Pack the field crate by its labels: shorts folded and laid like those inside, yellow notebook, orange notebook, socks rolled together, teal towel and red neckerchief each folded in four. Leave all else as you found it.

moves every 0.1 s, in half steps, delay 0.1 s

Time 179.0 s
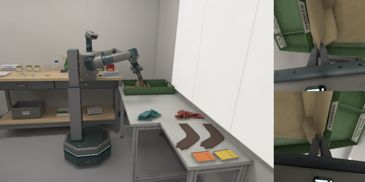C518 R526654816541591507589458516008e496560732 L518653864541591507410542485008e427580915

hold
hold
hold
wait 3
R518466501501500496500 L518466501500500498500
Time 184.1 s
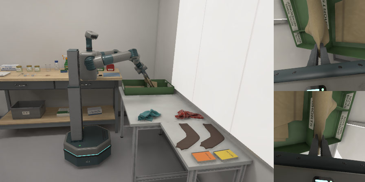C518 R547648820558581511580441514008e496561734 L539648868558581510420559486008e432582911

hold
hold
R485506496 L485506496
R473516494e499504506 L473516494e495504507
R462524491 L462526491
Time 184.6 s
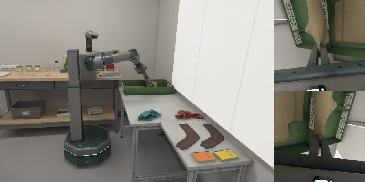C518 R546649820558581511580441514008e496561734 L538649868558581510420559486008e431583912

R458526492 L458526492
R458528492 L458526490
R458528490 L458528490
R452526489 L454528490
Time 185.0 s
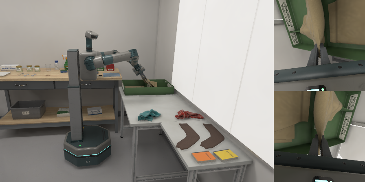C518 R540653819558581511579441514008e496562734 L532653867558581510420559486008e429584914

R446524487 L446526487
R440524488e499506508 L441522486
R440524486498502500500e498506512 L438522487
R440522486e498506512 L440522486
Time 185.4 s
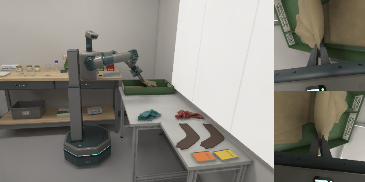C518 R532658817558581511579441514008e496563735 L523658865558581510421559486008e425587916

R441522486e499508508 L442520488
R458514490500500500500e499508508 L458514490
hold
hold
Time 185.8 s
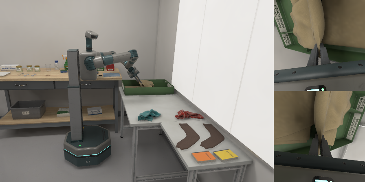C518 R523661816558581510580441514008e496563736 L515661864558581510420559486008e420589919

hold
L498498498500500500500
L498496498
hold
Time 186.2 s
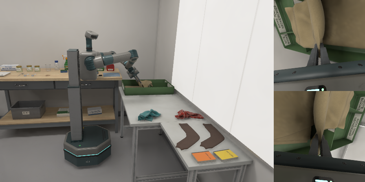C518 R523661816558581510580441514008e496563737 L514662864558581510420559486008e420589919

hold
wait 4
R481506495 L483504494
R464512491 L464512491
R450520489 L450518489
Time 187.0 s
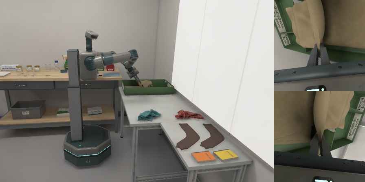C518 R521663815558581510580441514008e496564737 L512662863558581510420559486008e419590919

R448518489 L448518489
R446520489 L446520489
R448520489e496510517 L446520489
R446522489 L448520489
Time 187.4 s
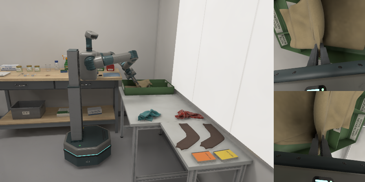C518 R513666814558581510580441514008e496565738 L505665862558581510420559486008e416592921

R446520489 L448520487e483508506
R448522487500500502500 L448522489500500502500
R448522487501500504500 L448522487501500504500
R450522489499500506500 L448522487499500506500
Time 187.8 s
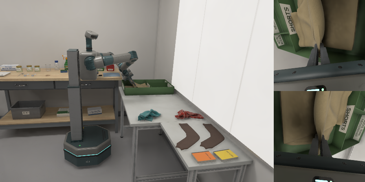C518 R504670813557581510580442514008e495568741 L495670861557581510420558486008e412594922

R448522489 L448522487499500506500
R448522489499500506500 L448522489499500506500
R450522489499500506500 L450522491499500506500
R460518489499500506500 L458518492499500506500
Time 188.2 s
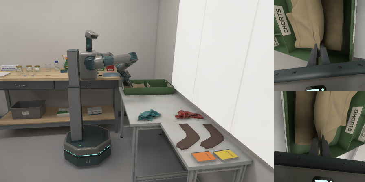C518 R496674812555583510582445514008e495571743 L488673859555583510418556486008e410596923

R469514492499500508500 L468514490499500508500
R475512493499500508500 L477512491499500508500
R479510495499500508500 L481510493499500508500
R485506494 L485506494499502506500
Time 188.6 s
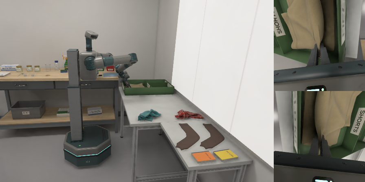C518 R491677810550586509585449515008e495573744 L483677858550586509415551485008e408597923

hold
R495498497500500502500
R498498498
hold
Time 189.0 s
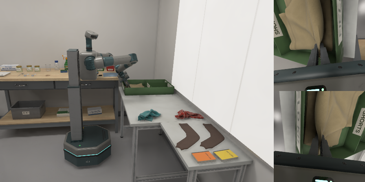C518 R490677810549587509585450515008e495574743 L481677858549587509415550485008e408597923

hold
hold
R498498498500500500520 L500496498500500500520
hold
hold
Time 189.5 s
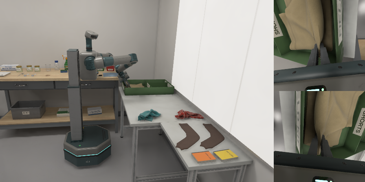C518 R490677810549587509585450515026e495574743 L482677858549587509415550485017e408597923

hold
R499496496 L498496498
R495490497 L494490497
R489482495500500502500e496482503 L487482496500500502500
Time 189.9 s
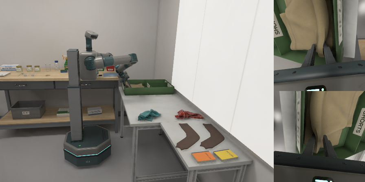C518 R490677810549587509585450515028e495574743 L482677858549587508414550485028e408597923

R485474494e498478498 L483476494
R483472494501500504500e499478494 L483472494501500504500
R483472492499500504500 L483472494499498504500
R483472494499500504500 L483470494499498506500
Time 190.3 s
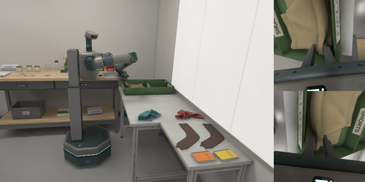C518 R488673810548587509586452515028e495571743 L479673858548587508414549485028e407595924

R479468493497500508500 L479468493499500508500
R475464493498500512500 L475464493498500512500
R473460492498500516500 L473458492498500516500
R473456492497500519500 L475456491497500519500
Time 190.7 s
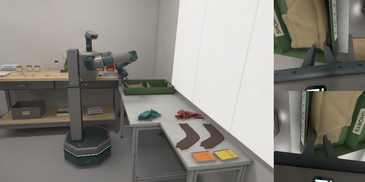C518 R484668809543590508589456516028e495567741 L476668857543590508411544484028e407592924

R487444496497500521500 L489444495497500521500e514454498
R504432499495500523500 L506432499497500523500
R519420503495500523500 L518420501495500523500
R527418502495500523500 L525418503495500523500
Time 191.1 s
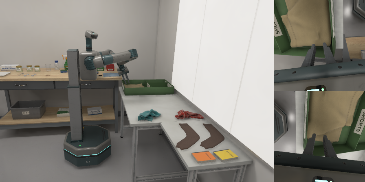C518 R483659809532594506593467516028e496561736 L475659857532594506407533484028e408585924

R537428505497500521500 L537426505497500521500
R549438507498500516500 L549438507496500517500
R560450510498500514500 L560448508498500514500
R564452511498500512500 L564452509498500514500e549470475
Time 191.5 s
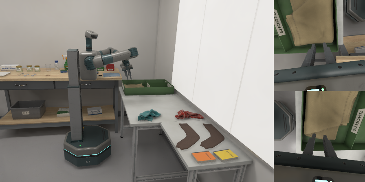C518 R490648810521598504596479517028e496557729 L481647858521598504404521483028e413577922

R564454511498500512500 L566452511498500512500e550466471
R564452509498500512500e499500496 L564452511498500512500e550470471
R564452509498500512500e498500502 L564452509498500512500
R562454508498500512500e499500506 L560454508500500512500
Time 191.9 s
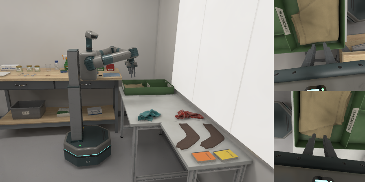C518 R502639812512599502598488517028e496556727 L494639860512599502402512483028e423571916

R543468506 L543466506
hold
L506492499500500500500
hold
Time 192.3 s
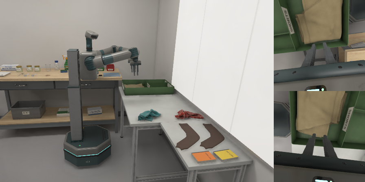C518 R508635813508600501598492518028e496556728 L500635861508600502402508483028e428569913

hold
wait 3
R500498498 L500500498
R500498498
hold
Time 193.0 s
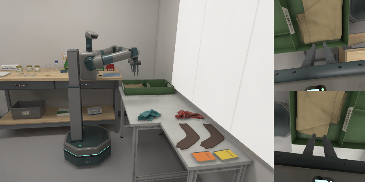C518 R508635813509600501598491518028e496556728 L500635861509600502402509483028e428569913

hold
hold
B500499500
B500495500
R499498496 B501490500
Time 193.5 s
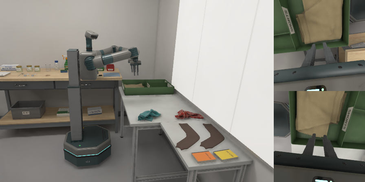C518 R508635813509600501598491518028e496556727 L500635861509600502402509483028e428569912

B501485500
B501479500
B501474500
B502469500
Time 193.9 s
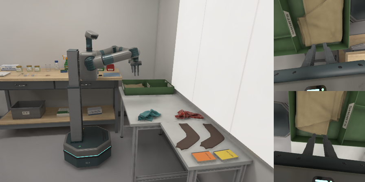C518 R510635806509600501598491518028e499556719 L502635854509600501402509483028e430569904

B503464500
B503459500
B503455500
B503451500
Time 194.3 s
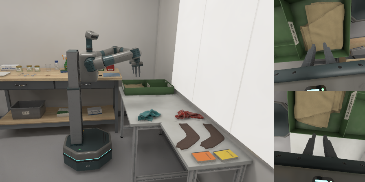C518 R514635793509600501598491518028e502556707 L505635841509600501402509483028e433569892

B503447500
B503443500
B503440500
B504437500
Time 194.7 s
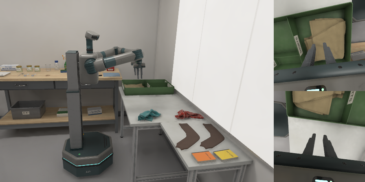C518 R520635771509600501598491518028e508556685 L511635819509600502402509483028e439569871

B504434499
B504431500
B504429500
B505427500
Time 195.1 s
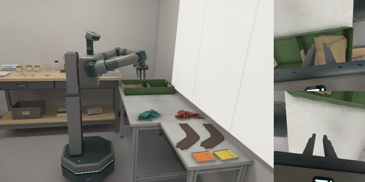C518 R527635744509600501598491518028e515556658 L519635792508600502402509483028e447569844

B505426500
B504425500
B504424499
B505424500
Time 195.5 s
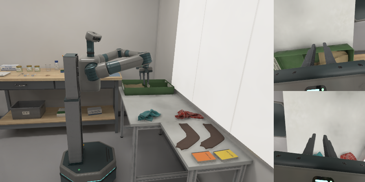C518 R536635713509600501598491518028e523556628 L527635761508600502402509483028e455569813

B505424500
B505425500
B504426500
B504427500
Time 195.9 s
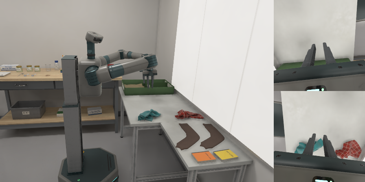C518 R544635682509600502598491517028e532556597 L536635730508600502402509483028e464569782

B504428500
B505431500
B504433500
B504436499
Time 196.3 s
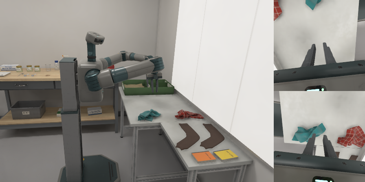C518 R552635652509600502598491517028e540556567 L544635700509600502402509483028e471569752

B504439500
B504442500
B503446500
B503450500
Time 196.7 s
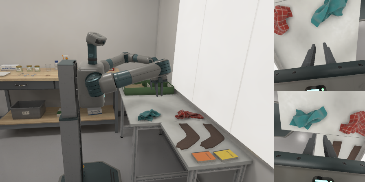C518 R559635627509600502598491517028e547556541 L551635674508600502402509483028e479569727

B503454500
B502458500
B502463500
B502468500
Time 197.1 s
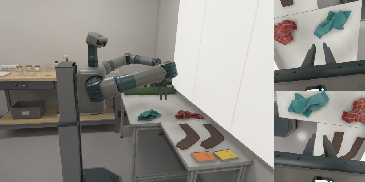C518 R565635607509600502598491517028e552556522 L556635655508600502402509483028e484569707

B502473500
B501478500
B501483500
B501489500
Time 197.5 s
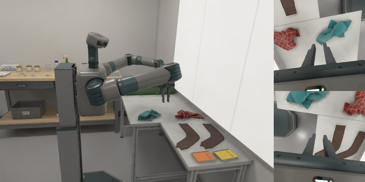C518 R568635595509600502598491517028e555556510 L559635643508600502402509483028e487569696

B500494500
B502496500
B508492500
B517484500
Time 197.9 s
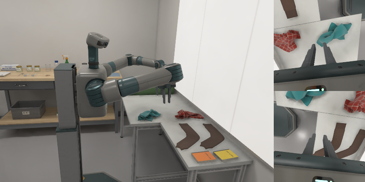C518 R569635592509600502598491517028e556556507 L560635640509600502402509483028e488569692

B525475500
B533467500
B539461500
B543457500
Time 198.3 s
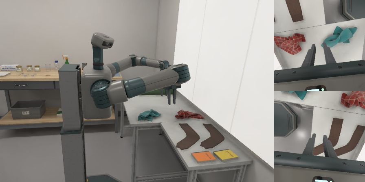C518 R580635585509600501598491517028e568556499 L572635633509600501402509483028e500569684

B545454500
B546454500
B545455500
B542458500
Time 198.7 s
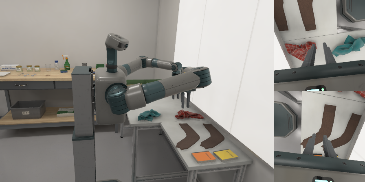C518 R603635570509600501598491517028e591556484 L594635618509600502402509483028e522569670

R496498499 B537462500
B531468500
B524476500
B516484500
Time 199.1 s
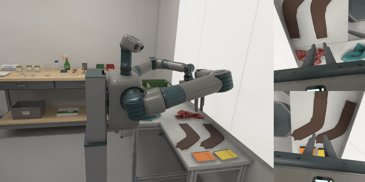C518 R622636557508600502598492517028e610556472 L614635605508600502402508483028e541569657

B507493500
hold
hold
hold
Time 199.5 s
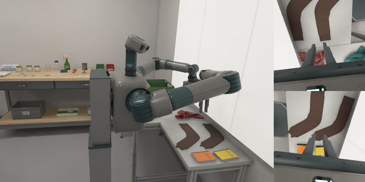C518 R627635553508600502598491517028e615556468 L619635601508600502402509483028e546569654

hold
hold
hold
hold
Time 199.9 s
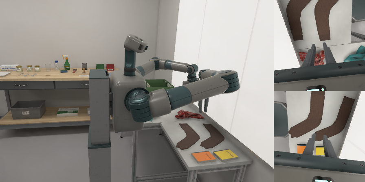C518 R627635554509600501598491517028e615556468 L619635602508600502402509483028e546569654

hold
hold
hold
hold
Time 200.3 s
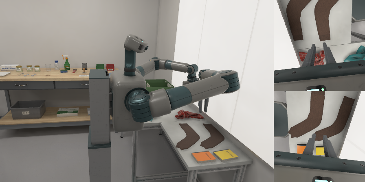C518 R627635554509600501598491517028e615556469 L618635602509600502402509483028e546569654

R497502496 L497502496
R498512498e501520504 L498512498e504516497
R498530498e501536504 L498530498e504534497
R498548498e501554504 L498548498e504552497
R500562498e503564504 L500562498e504562499
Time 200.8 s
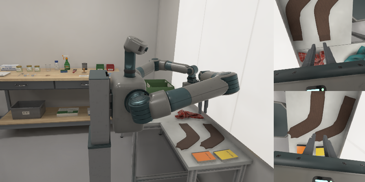C518 R627639554509600501598491517028e615558469 L618639602509600502402509483028e546571654

R500560498e503562504 L500558498e504560499
R497554496e503558504 L498552498e504554499
R497544496e500552502 L497544496e504548497
R497544496e500554502 L497544496e504550497
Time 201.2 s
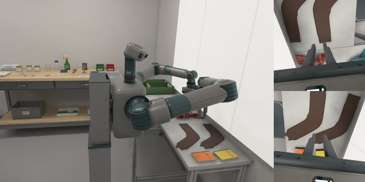C518 R627649554509600501598491517028e615568469 L618649602508600502402509483028e546581654

R498540498e498550502 L497540496e504550497
R500530498e498540502 L500528498e504540497
hold
hold
